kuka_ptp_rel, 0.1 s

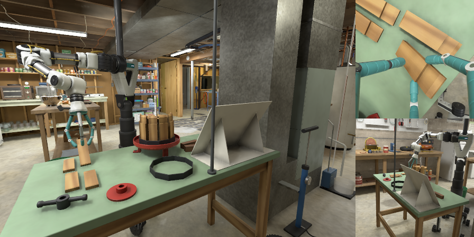R joints 84 118 -108 118 -112 51 37, 272 -570 85, 28 -16 -95, -83 46 -32, 43, tips 0 -25 199, 26 13 200, -26 13 200. Torso joints 385. Base. Camera 1052 -1045 342, -47 86 -18, 88 48 -1

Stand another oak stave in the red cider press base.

PTP_REL {A1 0.14, A2 -2.99, A3 1.47, A4 -3.79, A5 3.55, A6 3.00, A7 -2.24}
GRIP(41.2)
